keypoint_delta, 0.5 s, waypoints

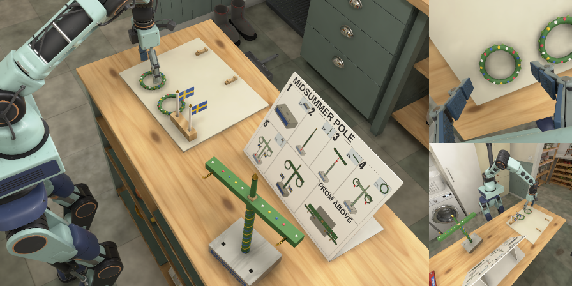R -207 1096 1174, -1 100 0, 42 0 -91, 108. Base. Camera 1168, 1 79 62, 100 -1 0

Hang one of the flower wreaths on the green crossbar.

R505546502 B500500500
